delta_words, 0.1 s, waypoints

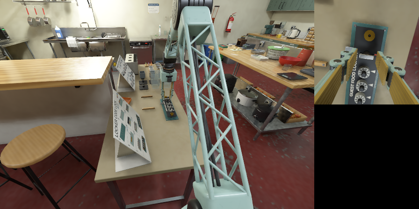R 87 605 946, 0 100 0, 99 0 14, 48. Base. Head -31 36. Camera 679, 0 59 81, 100 0 0

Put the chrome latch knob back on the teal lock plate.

R right 3 up 56 near 18 tipaway 0 open 43 B501499500 E498501
